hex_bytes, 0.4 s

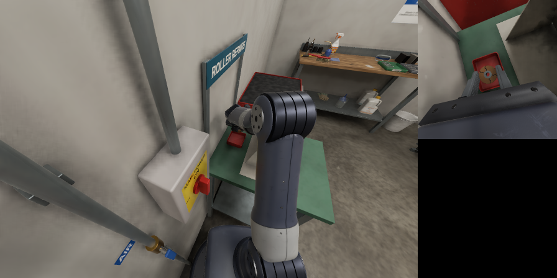R 176 544 617, 28 82 50, 88 -1 -47, 39. Base. Camera 669, 0 72 70, 100 0 0

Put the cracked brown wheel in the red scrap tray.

76B77FA6E800800800FFF800800800
